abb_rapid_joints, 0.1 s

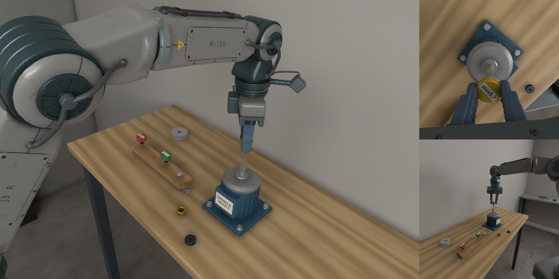R joints 85 26 30 75 -13 81 -135, 287 -497 1069, 1 -2 -100, -98 18 -1, 28. Torso joints 429. Base. Camera -243 -315 1437, 82 -16 -55, -15 -99 5
MoveAbsJ [85.2,26.5,30.1,75.0,-13.5,80.6,-135.5], vmax, fine, tool0;
g_MoveTo 27.9;
Set_torso [428.9];
Set_base [0.0,0.0,0.0];

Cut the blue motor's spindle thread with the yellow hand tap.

MoveAbsJ [81.3,25.6,23.6,75.1,-10.1,80.1,-107.9], vmax, fine, tool0;
g_MoveTo 0.0;
Set_base [-0.1,0.0,0.0];
